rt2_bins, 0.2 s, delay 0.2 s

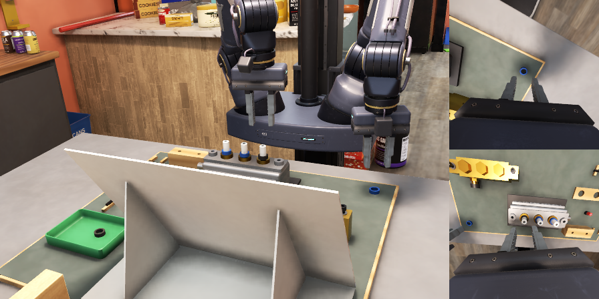R 503 55 190, 0 0 -100, 18 -98 0, 32. L 431 292 90, 0 0 -100, -35 94 0, 32. Base. Camera 1363 422 542, -80 -43 -41, -44 89 -8

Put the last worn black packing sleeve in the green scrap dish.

0 128 128 111 128 128 128 181 128 127 111 128 128 128 172 128 128 128
